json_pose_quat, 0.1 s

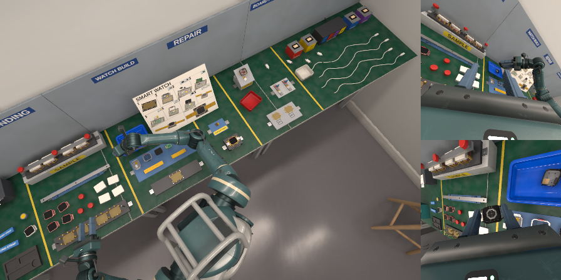R 637 -123 1006, 54 29 -79, -19 -87 -45, 45. L 505 205 1112, 72 -67 -20, -53 -71 47, 55. Base. Camera 33 -58 2159, 19 -29 -94, -86 -50 -2
{"right": {"position": [0.637, -0.123, 1.006], "rotation": [0.198, -0.934, 0.155, -0.255], "gripper": 0.045}, "left": {"position": [0.505, 0.205, 1.112], "rotation": [0.368, 0.768, -0.097, 0.514], "gripper": 0.055}, "base": [0.000, 0.000, 0.000]}

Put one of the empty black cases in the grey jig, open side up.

{"right": {"position": [0.622, -0.101, 1.029], "rotation": [0.256, -0.923, 0.191, -0.213], "gripper": 0.042}, "left": {"position": [0.501, 0.192, 1.135], "rotation": [0.432, 0.721, -0.077, 0.537]}}
